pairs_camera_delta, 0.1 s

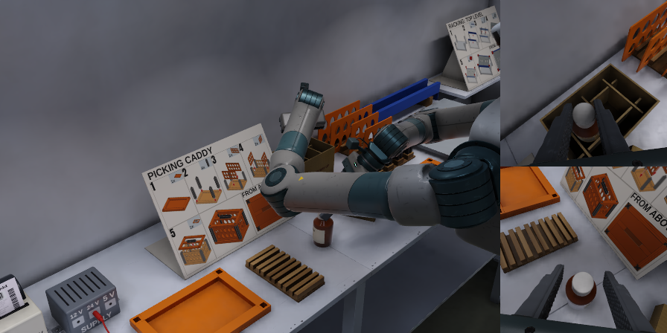R 199 114 1552, -64 70 33, -8 -48 87, 62. L 144 -87 1815, -8 34 94, 99 -11 12, 33. Base. Camera 985, -3 -87 -49

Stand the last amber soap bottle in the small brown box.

R: position x=+0 y=+8 z=+5 rotation rx=+0.0 ry=-0.3 rz=-0.1 | L: position x=+1 y=+37 z=+20 rotation rx=+0.0 ry=+0.4 rz=+0.3 grip=-32 | base forward=+0 left=+0 turn_left=+0.0
